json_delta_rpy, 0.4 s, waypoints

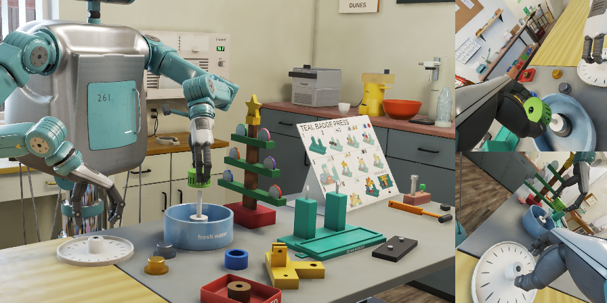R 366 -316 81, 0 0 -100, 57 82 0, 57, tips 15 10 125, 21 82 125, 4 83 125. L 503 -104 168, 0 0 -100, -70 71 0, 50, tips 15 -14 124, 21 -79 126, 5 -78 126. Base. Camera 1276 -1241 488, -51 84 -19, 85 53 3

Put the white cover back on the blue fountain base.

{"right": {"position": {"x": 0.1, "y": -0.1, "z": -15.4}, "rotation": {"roll": -0.2, "pitch": 0.0, "yaw": 0.0}, "grip": 0.61, "thumb": {"thumb_x": 0.1, "thumb_y": 0.0, "thumb_z": 0.0}, "index": {"index_x": 0.0, "index_y": -0.1, "index_z": 0.0}, "middle": {"middle_x": 0.0, "middle_y": 0.1, "middle_z": 0.0}}, "left": {"position": {"x": 0.1, "y": 0.2, "z": 0.1}, "grip": 0.36, "thumb": {"thumb_x": 1.0, "thumb_y": -16.3, "thumb_z": -1.8}, "index": {"index_x": -0.6, "index_y": 10.5, "index_z": -1.2}, "middle": {"middle_x": -0.3, "middle_y": 5.8, "middle_z": -1.2}}, "base": {"forward": -0.1, "left": 0.1, "turn_left": 0.0}}
